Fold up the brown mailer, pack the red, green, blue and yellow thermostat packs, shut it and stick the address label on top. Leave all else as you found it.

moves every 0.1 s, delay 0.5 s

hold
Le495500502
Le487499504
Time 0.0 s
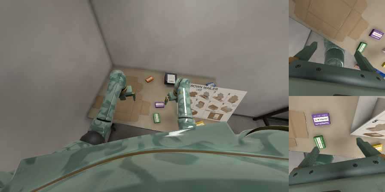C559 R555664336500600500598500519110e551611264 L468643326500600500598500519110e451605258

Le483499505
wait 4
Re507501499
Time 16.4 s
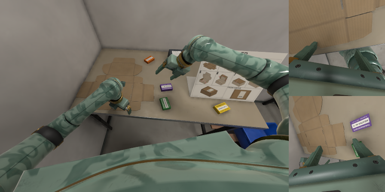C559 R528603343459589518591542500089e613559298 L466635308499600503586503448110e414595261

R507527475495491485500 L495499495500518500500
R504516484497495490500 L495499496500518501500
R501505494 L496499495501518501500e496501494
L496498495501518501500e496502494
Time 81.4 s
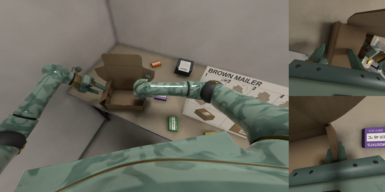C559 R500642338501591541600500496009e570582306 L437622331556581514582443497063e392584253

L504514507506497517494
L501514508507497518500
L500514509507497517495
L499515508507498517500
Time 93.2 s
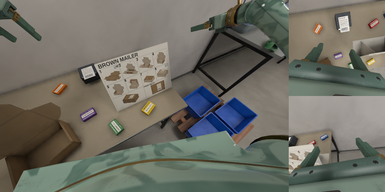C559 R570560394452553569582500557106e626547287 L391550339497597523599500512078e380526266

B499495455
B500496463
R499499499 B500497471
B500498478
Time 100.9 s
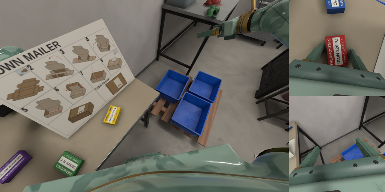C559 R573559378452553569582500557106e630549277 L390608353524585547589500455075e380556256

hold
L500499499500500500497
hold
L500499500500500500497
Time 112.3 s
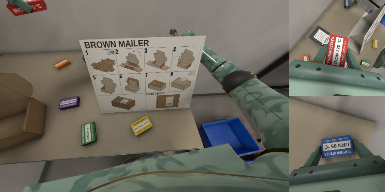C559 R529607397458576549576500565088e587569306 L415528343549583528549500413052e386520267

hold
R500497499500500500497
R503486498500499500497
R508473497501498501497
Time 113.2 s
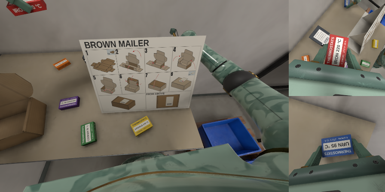C559 R530603396458577549576500565083e589567306 L415528343549583527549500413052e386520267

R499459469492494492500
R493459468492495490500
R492462470492497491500
R495476481495498494500
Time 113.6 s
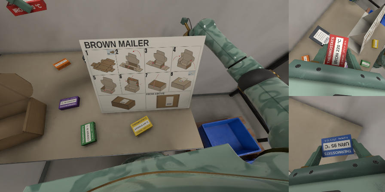C559 R539591392452575546569500573083e598563304 L415528343549583528549500413052e386520267

R498491493
hold
hold
R500498499 L500498499
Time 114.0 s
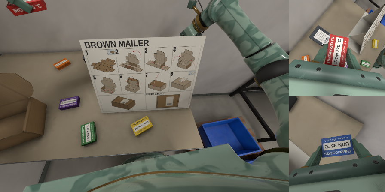C559 R541572378458584534562499579083e604550305 L415528343549583528549500413052e386520267

R500493498e501493499 L500494498e501496499
R500487498e500485497 L501487497e503490499
R501479498e498478496 L501479497501500500500e506482498
R500473498e496475496 L501474497e508477498
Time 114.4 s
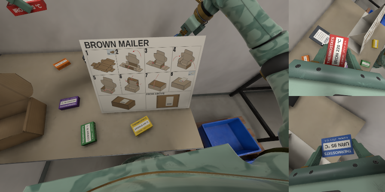C559 R540569375461587531561500579083e603548306 L415528343549583527549500413052e386520267

R500472498e496474496 L500472498e510475500
R500476499e496476496 L500475499e510476500
R500479499e496478496 L500479499e509478499
R500481499e496480495 L500482499e507480498
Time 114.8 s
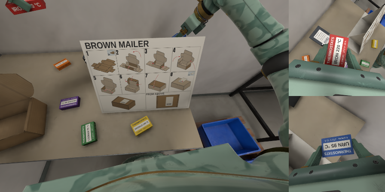C559 R540568376461587531561500579083e603547306 L415527344549583528549500413052e386519267

R500479500e496479496 L500480499e508478499
R500480500e496480496 L500480500e509478499
R500481499e496480496 L501481500e509479500
R501481499e496480496 L500480500e509479500
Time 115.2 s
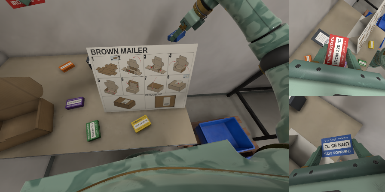C559 R539566380461587531561500579083e601545309 L414525348549583528549501413052e389518272

R500481500e496480496 L500481499e509479500
R500482500e495481497 L500482499e509479500
R500483500e495482496 L500483500e510480501
R500487500e495483496 L500487500e508483500
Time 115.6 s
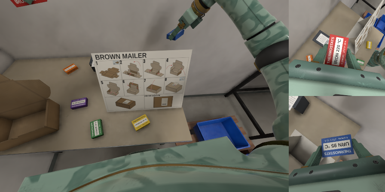C559 R538566384461587531561500579083e597544312 L413525352549583528549501413052e393516276

L501494500500500500500
L500500500
hold
hold
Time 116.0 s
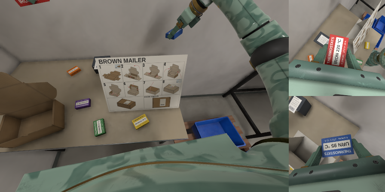C559 R537567388461587531561500579083e594544314 L413526356549583528549501413052e396516279

L500497498500500500500
hold
B500503502
B499509506
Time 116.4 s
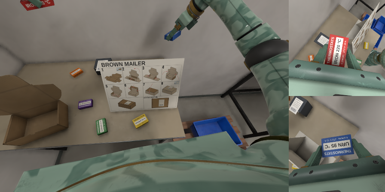C559 R537570390461587531561500579083e593547315 L412529358549583528549501413052e397519281

B497518511
B496527516
B495535520
L498499499 B494541524
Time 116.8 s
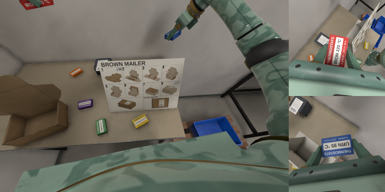C559 R537569390461587531561500579083e593546315 L412529358549583528549501413052e397518281

B493547528
B492552531
B491555533
B491557534
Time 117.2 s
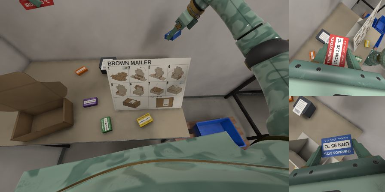C559 R537569390460587531561500579083e590546315 L412528358548583528549501413052e394518280

B491558534
B491557534
B491555533
B492551531
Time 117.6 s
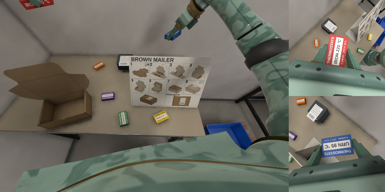C559 R537570390461587531561500579083e593546314 L412528358548583528549501413052e397518281

B493546528
B494541524
B495534520
B496526516
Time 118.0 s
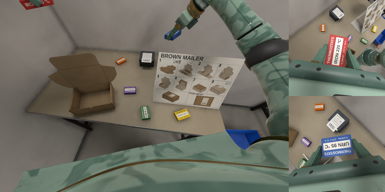C559 R537569390461587531561500579083e590546315 L412529358549583528549500413052e394518279

B498518511
B499510505
hold
hold
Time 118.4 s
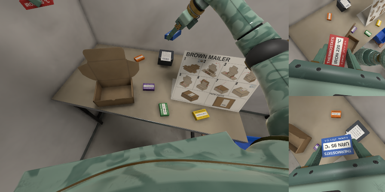C559 R537569390461587531561499579083e594546315 L412529358549583528549500413052e398518281

hold
hold
hold
hold
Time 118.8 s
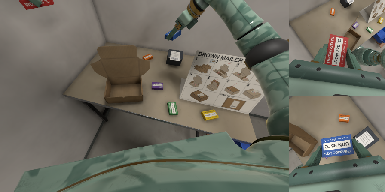C559 R537569390461587531561499579083e594546315 L412529358549583528549501413052e398518281

hold
R496509486498506499500 L506515494499493502500
R490518473495512498500 L511531487497487504500
R487523466494515497500 L513540482496484504500
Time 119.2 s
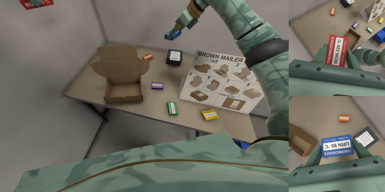C559 R537569390461587531561499579083e594546315 L412529358549583528549501413052e397518281

R488522465494515497500 L515540482496484504500
R489524465493515497500 L517542484496484504500
R488524465493515497500 L518541485496484504500
R488524465494516496500 L518541487495483504500
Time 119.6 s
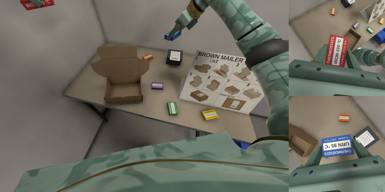C559 R536572386463588531566501576083e596548313 L414533357545584530555501416052e391525277

R488523465494516497500 L519540488495483503500
R488523465493515497500 L521538490495484502500
R488524465493515497500 L523538492494484502500
R487523465493515497500 L524538494494484502500
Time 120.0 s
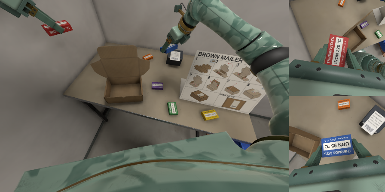C559 R531581374473591530579503561083e599550311 L420548351533588534571500429052e384533271

R487523465493515497500 L525537495494484501500
R488523465493516497500 L526537495494484501500
R488522466494515497500 L526538495494484502500
R492514477496510498500 L526538496494483502500
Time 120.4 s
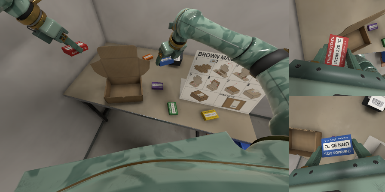C559 R527592359485595527591503541083e599551311 L428566346521592534586500449052e382539269

L526537496495483501500
L526537496495484501500
L526537496495484501500
L521538498495487501500
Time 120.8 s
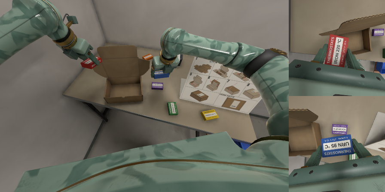C559 R521603342496598519599501516083e593553314 L440584344510595528597498474052e389544276

L514540500497491501500
L507540503
L502539505500499500500
L499538506500500500497
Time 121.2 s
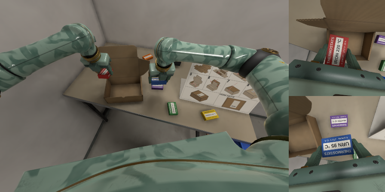C559 R520606338499598517600500510083e591553314 L450599343502597522600499496052e396548281

L499537506
L499533505
L499528504
L499522504
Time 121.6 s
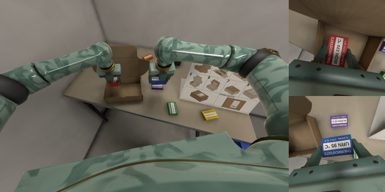C559 R520606338498599517599500510083e591553314 L456616343498599517599500510052e405556285

L499517503
L499510501
hold
L500500500
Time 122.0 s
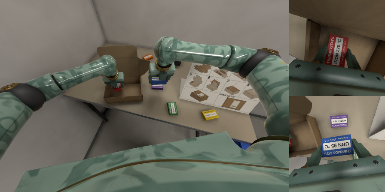C559 R520606338498599517599500510083e591553314 L456632346498599517599500511051e410564285

L500500500500500500497
hold
L500500500500500500497
L500500500500500500510
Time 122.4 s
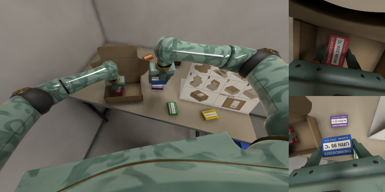C559 R520606338498599517599500510083e591553314 L456640347498598517599500510051e412568284

hold
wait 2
L500497499
L500484497
L501468494
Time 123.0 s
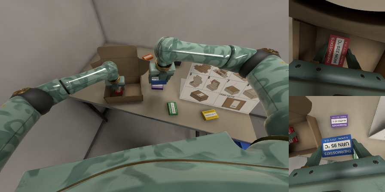C559 R520606338498599517599500510083e591553314 L456640347498598517599500510062e412569284

L501459493
L501458492
L500459493
L499460493
L494469496501506499500
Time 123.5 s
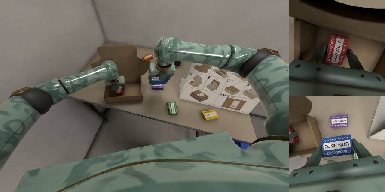C559 R520606338498599517599500510083e591553314 L456638347498598517599500510061e411567284

R498500499 L486480500502513499497
R480500498 L481487502503517498500
R459500497 L480488502503518498500
R447499496 L480488502503518498500
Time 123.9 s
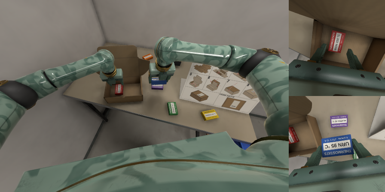C559 R520606338498599517599500510083e591553314 L456619344498598518599500510061e404557285

R446500495e450504511 L481488502503517498500
R447500496 L482488502503517498496
R448501496 L482487502503518498497
R454509498 L481487502504518498500
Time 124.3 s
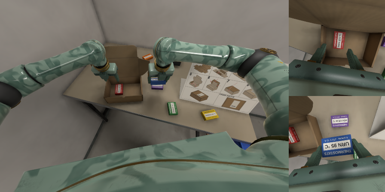C559 R516606338498599517599500510083e588553315 L451611343503598520600498494061e398555281

R463520500 L481488501504517498500
R478531503 L482488501503517498500
R492537505 L482488501503518498500
R500540506 L483488502503518498500
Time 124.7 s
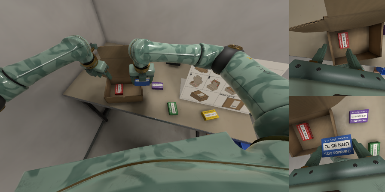C559 R494606336499599517599499510083e567554320 L443605344512597523595496468056e392555276

R501540506 L484489502503517498496
R500537506 L485489502504517498500
R500532506 L487490501504517498496
R501525504 L488490502503518498500
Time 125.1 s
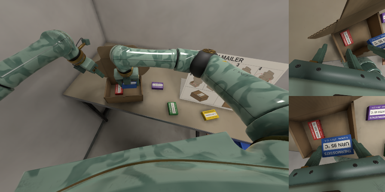C559 R478616336499599517599499510083e551561317 L434599345522595524581496442055e386554270

R501520503 L489490503503518498500
R501512502 L489489505503517498500
R501504501500500500508 L488488507503517498500
L491488512502518497500
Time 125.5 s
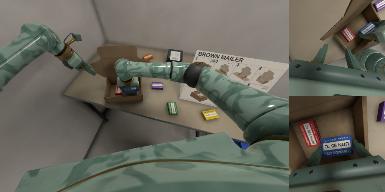C559 R478632339499599517599500510083e548569313 L427595346531592522564497423050e384553267

R501499500 L497489517501518497500
R501484497 L503489519501517497500
R501468494 L506491517501516497500
R501460493 L505495510501511498500
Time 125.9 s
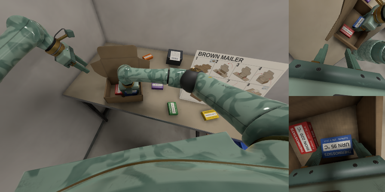C559 R478639340499598518599500510085e547572312 L422591348539590517542499409050e385552270

R501458493
R500458493
R502460491499500500497 L500499500
R520476488498500500500
